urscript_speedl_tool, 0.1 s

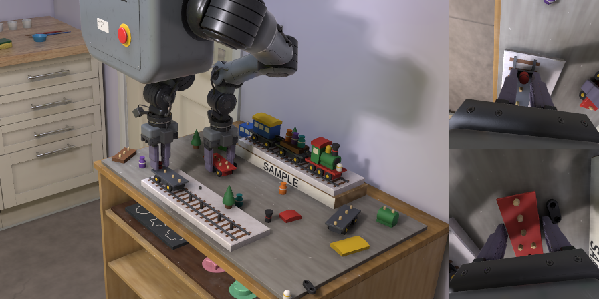R 14 837 1658, 0 100 0, 86 0 50, 64. L -157 786 1554, 0 100 0, 78 0 62, 26. Base. Camera 871, 2 43 90, 100 -4 0

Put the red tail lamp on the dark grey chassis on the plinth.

speedl(in_tool([0.000, 0.000, 0.000, 0.00, 0.00, 0.00]), a=5) # right
rq_move(136) # right
speedl(in_tool([0.000, 0.000, 0.000, 0.00, 0.00, 0.00]), a=5) # left
rq_move(172) # left
set_base([0.000, 0.000, 0.00])
